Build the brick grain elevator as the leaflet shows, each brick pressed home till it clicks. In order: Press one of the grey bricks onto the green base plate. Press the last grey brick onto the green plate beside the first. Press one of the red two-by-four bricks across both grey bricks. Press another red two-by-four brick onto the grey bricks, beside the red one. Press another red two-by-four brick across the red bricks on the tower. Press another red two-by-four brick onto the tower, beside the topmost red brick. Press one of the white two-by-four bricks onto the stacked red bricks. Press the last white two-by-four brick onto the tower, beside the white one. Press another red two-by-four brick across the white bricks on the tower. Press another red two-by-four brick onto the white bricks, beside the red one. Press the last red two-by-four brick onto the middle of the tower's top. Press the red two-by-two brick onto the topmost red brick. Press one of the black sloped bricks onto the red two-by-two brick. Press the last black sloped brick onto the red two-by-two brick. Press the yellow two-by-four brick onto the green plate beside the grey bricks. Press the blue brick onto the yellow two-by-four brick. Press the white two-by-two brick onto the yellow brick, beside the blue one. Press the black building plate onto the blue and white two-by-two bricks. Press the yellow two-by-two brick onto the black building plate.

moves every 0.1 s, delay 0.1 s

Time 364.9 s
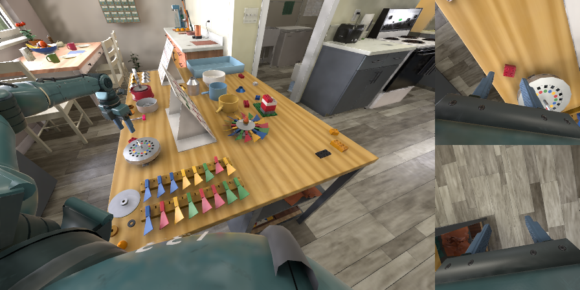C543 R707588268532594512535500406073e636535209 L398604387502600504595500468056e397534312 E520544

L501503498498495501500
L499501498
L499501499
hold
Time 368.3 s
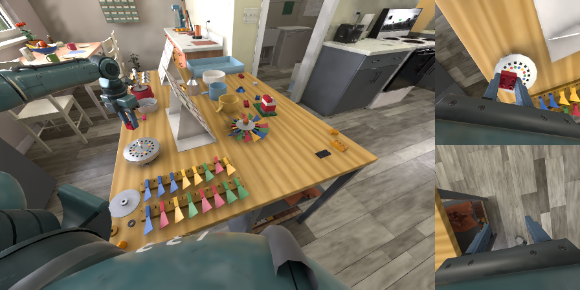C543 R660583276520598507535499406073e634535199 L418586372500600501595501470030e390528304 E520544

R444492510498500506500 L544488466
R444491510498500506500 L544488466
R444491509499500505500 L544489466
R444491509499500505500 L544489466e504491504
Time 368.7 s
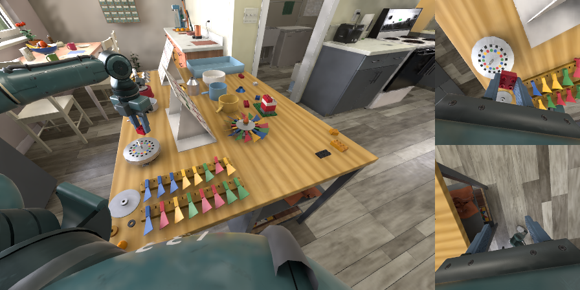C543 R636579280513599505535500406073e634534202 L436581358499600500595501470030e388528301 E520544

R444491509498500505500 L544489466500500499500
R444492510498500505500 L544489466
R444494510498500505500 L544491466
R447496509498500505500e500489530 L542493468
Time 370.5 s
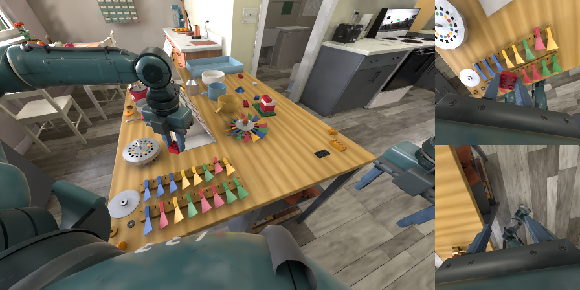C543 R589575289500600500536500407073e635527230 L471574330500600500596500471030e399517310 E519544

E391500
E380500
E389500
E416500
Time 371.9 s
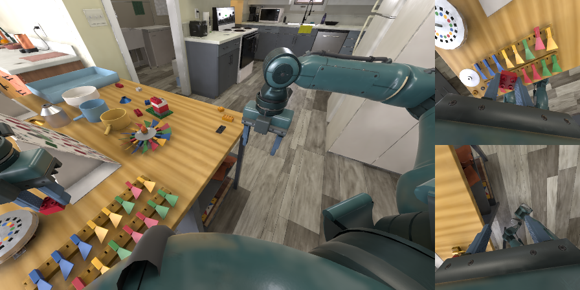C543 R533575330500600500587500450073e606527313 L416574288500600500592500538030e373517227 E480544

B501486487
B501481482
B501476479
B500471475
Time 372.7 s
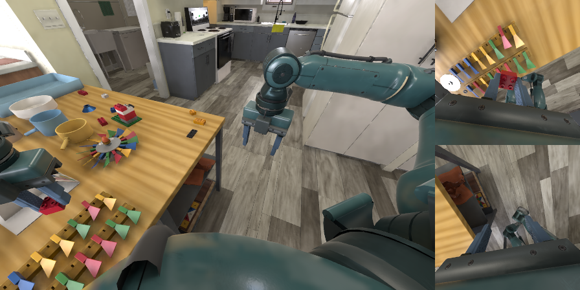C543 R533575330500600501587500450073e606527313 L416574288500600500592500538030e373517227 E480544

B500462466
B500462466
B500463467
B501466469
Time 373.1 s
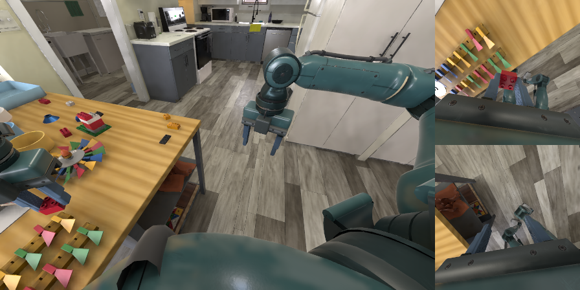C543 R533575330500600500587500450073e603527314 L416574288500600500592500538030e371517225 E480544

B501468471
B501471474
B500475477
B500480481
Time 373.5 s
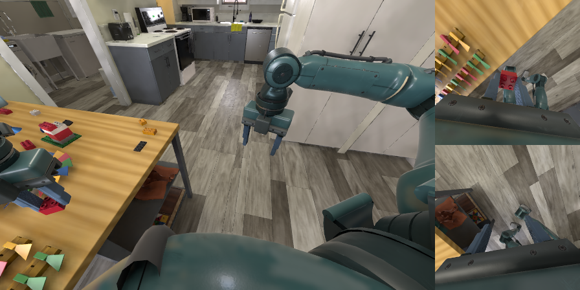C543 R533575330500600500587501450073e604527313 L416574288500600500592500538030e371517225 E480544

B500485486
B501490491
B501495495
B502497498
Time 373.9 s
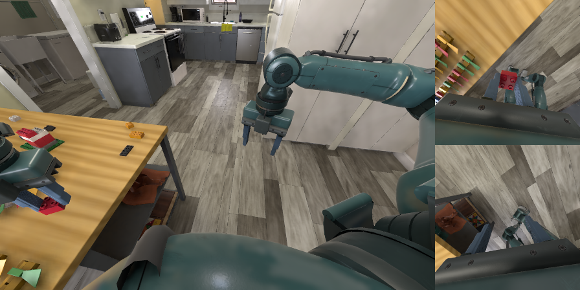C543 R533575330500600500587501450073e606527313 L416574288500600500592500538030e372517227 E480544

B505496500
B511493500
B518490500
B523486500
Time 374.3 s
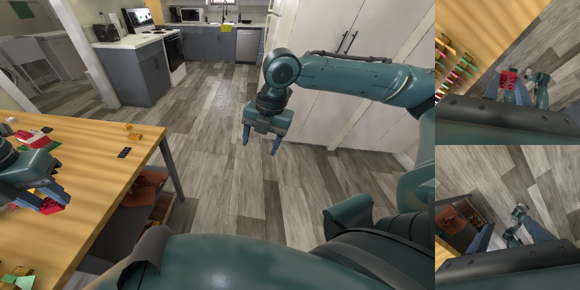C543 R533575330500600501587501450073e606527313 L416574288500600500592500538030e372517226 E480544

B528483500
B533479499
B538476499
B542474499
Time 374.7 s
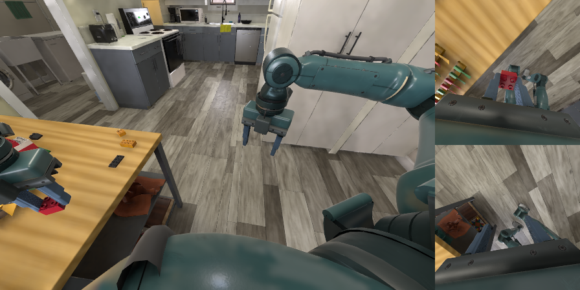C543 R533575330500600501587500450073e606527311 L416574288500600500592500538030e372517225 E480544

R500500501 B546472499
B549470499
B553467499
B556465499
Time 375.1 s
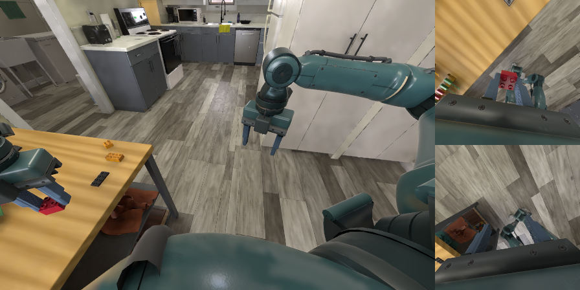C543 R533575330500600501587500450073e605527310 L416574288500600500592500538030e372517224 E480544

B559463499
B561463499
B562462498
B563461498
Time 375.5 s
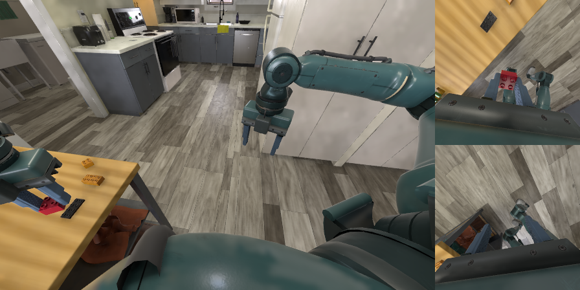C543 R533575330500600500587500450073e605527310 L416574288500600500592500538030e372517223 E480544

B564460499
B565460499
B564460499
B563461499
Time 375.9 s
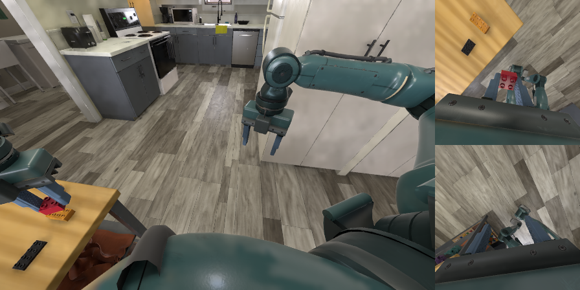C543 R533575330500600500587500450073e605527309 L416574288500600500592500538030e372517223 E480544

B562462499
B561463498
B558464498
B555466499
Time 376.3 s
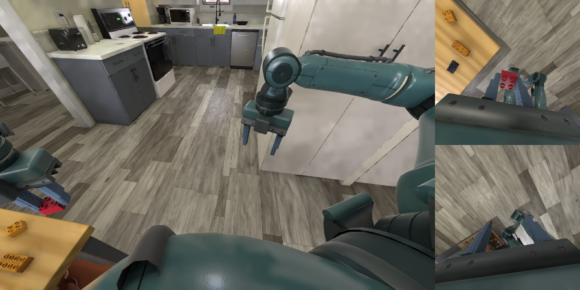C543 R533575330500600500587500450073e606527313 L416574288500600500592500538030e373517227 E480544

B552468499
B548471499
B544473499
B540475500
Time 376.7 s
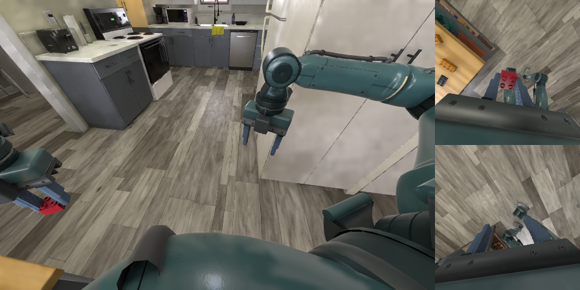C544 R533575330500600500587500450073e605527310 L416574288500600500592500538030e372517224 E480544

B536478500
B531481499
B526484499
B521487499
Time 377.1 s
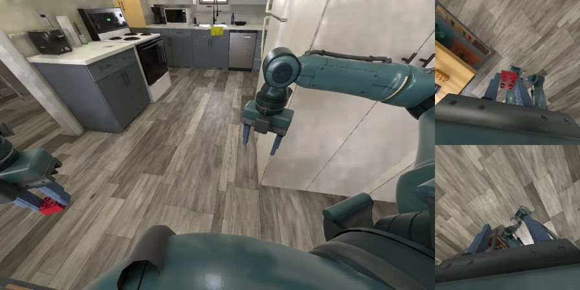C544 R533575330500600500587500450073e606527312 L416574288500600500592500538030e372517225 E480544

B515490500
B510494500
hold
B502499501
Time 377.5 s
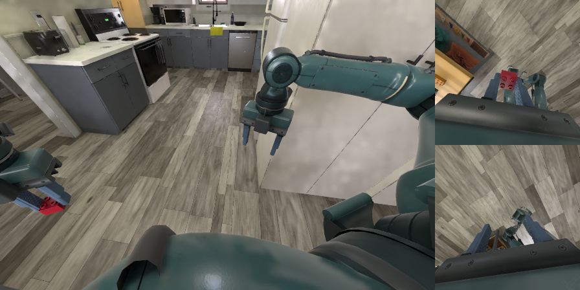C544 R533575330500600500587500450073e606527313 L416574288500600500592500538030e372517227 E480544

B503498504
B506496508
B509493512
B512491515
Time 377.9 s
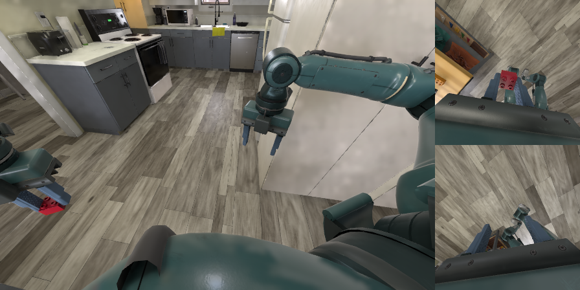C543 R533575330500600500587500450073e606527312 L416574288500600500592500538030e372517227 E480544

B515490519
B517489522
B520487526
B523485529
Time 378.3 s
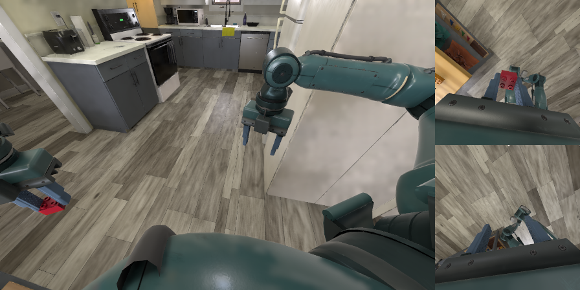C543 R533575330500600500587500450073e607527311 L416574288500600500592500538030e372517227 E480544

B525483532
B527481535
B530480538
B533479542
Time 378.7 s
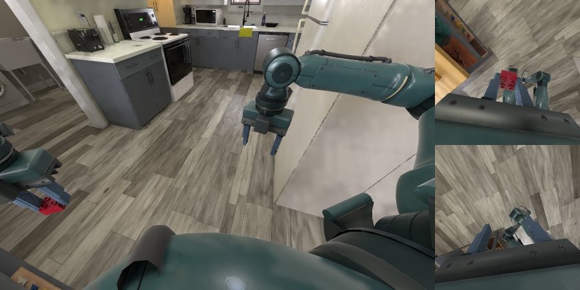C543 R533575330500600501587500450073e607527310 L416574288500600500592500538030e372517227 E480544

B535478545
B537476548
B539474550
B542473552
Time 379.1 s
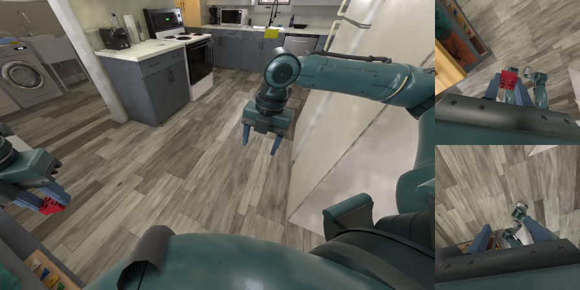C543 R533575330500600500587500450073e607527309 L416574288500600500592500538030e372517227 E480544

B544472555
B546472558
B548470561
L500500500 B550469563
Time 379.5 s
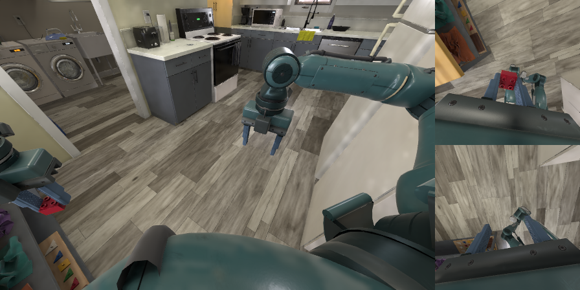C543 R533575330500600500587500450073e607527308 L416574288500600500592500538030e372517227 E480544

B551468564
B552468566
B554466568
B556465570
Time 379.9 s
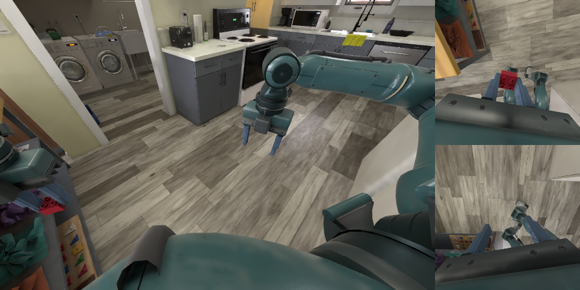C543 R533575330500600500587500450073e607527308 L416574288500600500592500538030e372517227 E480544

B557465572
B558465573
B559464574
B560464575
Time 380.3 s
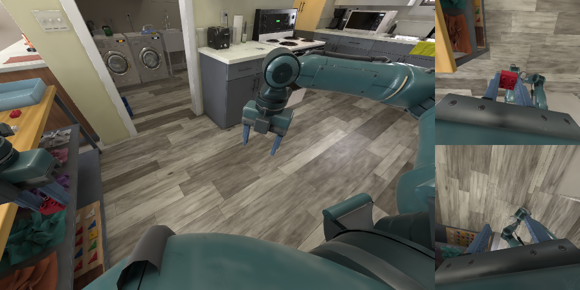C543 R533575330500600500587500450073e607527307 L416574288500600500592500538030e372517227 E480544

B561463576
B562462577
B562462578
B562463578
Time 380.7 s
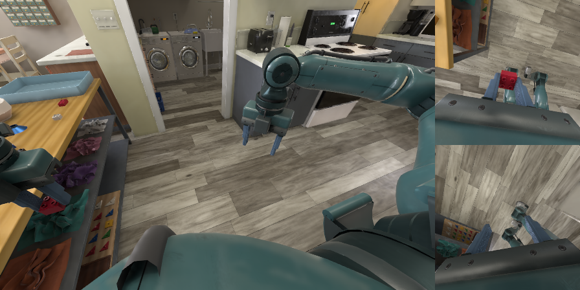C543 R533575330500600500587500450073e607527307 L416574288500600500592500538030e371517227 E480544

B562463578
B562462578
B562462578
B562462578
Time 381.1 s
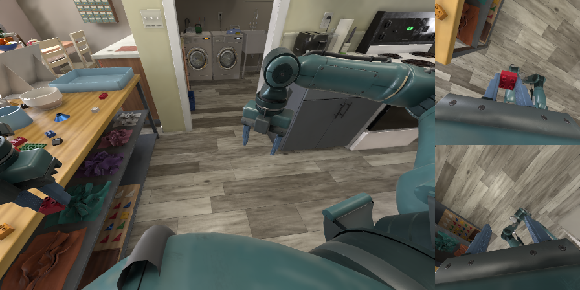C543 R533575330500600500587500450073e607527307 L416574288500600500592500538030e371517227 E480544

B562462578
B562462577
B561463576
B560464575
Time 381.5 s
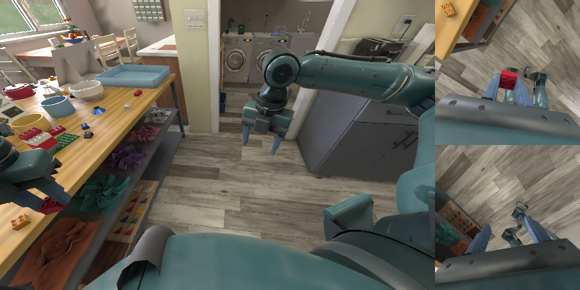C543 R533575330500600500587500450073e607527307 L416574288500600500592500538030e371517227 E480544

B559464574
B559464574
B558465572
B556465571
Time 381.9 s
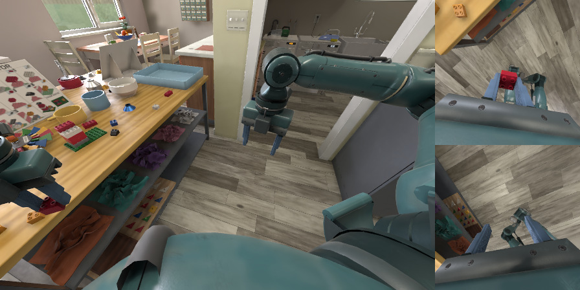C543 R533575330500600500587500450073e607527307 L416574288500600500592500538030e371517227 E480544

B555466569
B553467567
B552468565
B550469563
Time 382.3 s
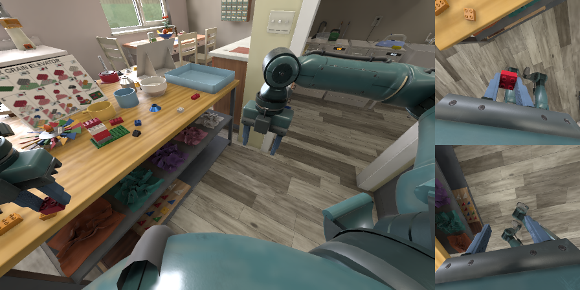C544 R533575330500600500587500450073e607527308 L416574288500600500592500538030e372517227 E480544

B549470561
B546471559
B544472556
B542473554
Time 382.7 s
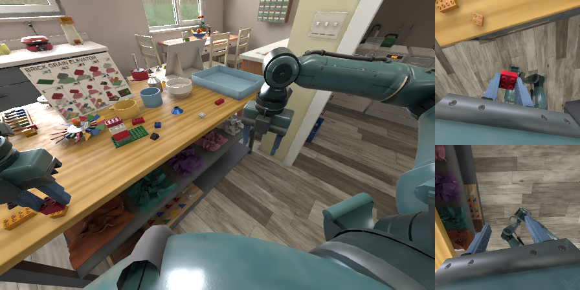C544 R533575330500600500587500450073e607527308 L416574288500600500592500538030e372517227 E480544

B540474551
B538475549
B536476546
B534478543
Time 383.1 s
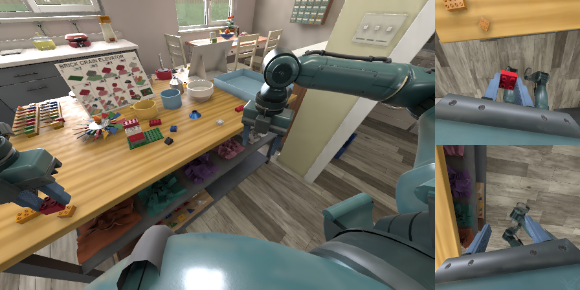C543 R533575330500600500587500450073e607527309 L416574288500600500592500538030e372517227 E480544

B531480539
B528482536
B526483533
B523484530
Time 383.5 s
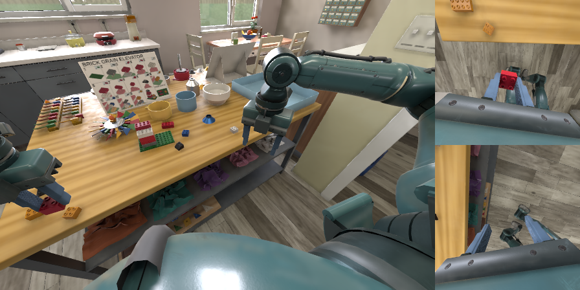C543 R533575330500600500587500450073e607527310 L416574288500600500592500538030e372517227 E480544

B521486527
B518488523
B515490520
B512491516
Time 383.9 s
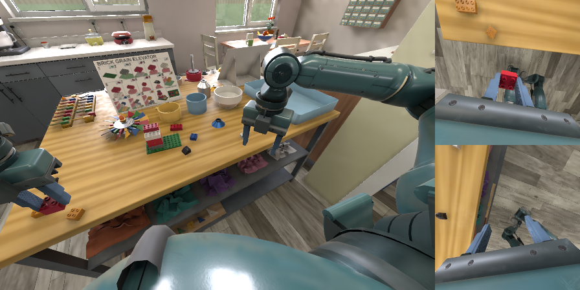C544 R533575330500600500587500450073e606527312 L416574288500600500592500538030e372517227 E480544

B510493513
B507495509
B505497506
hold
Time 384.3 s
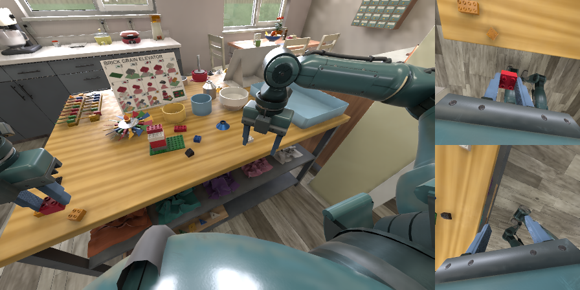C544 R533575330500600500587500450073e606527313 L416574288500600500592500538030e373517227 E480544

hold
hold
B501500501
B509498505
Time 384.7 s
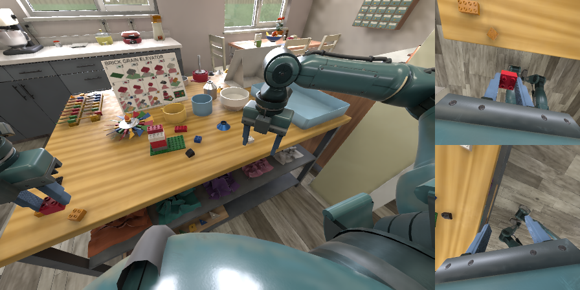C543 R533575330500600500587500450073e606527313 L416574288500600500592500538030e373517227 E480544

B523494511
B539490519
B550488525
B554488527
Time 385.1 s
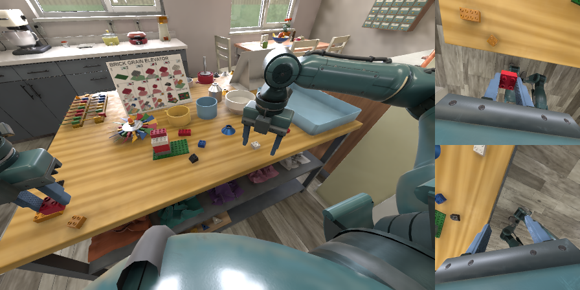C543 R533575330500600501587501450073e607527310 L416574288500600500592500538030e373517226 E480544

B550489525
B541491520
B527494514
hold
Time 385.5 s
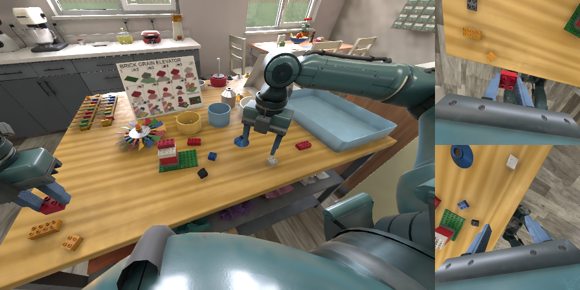C544 R533575330500600500587500450073e607527311 L416574288500600500592500538030e373517226 E480544

hold
hold
hold
hold
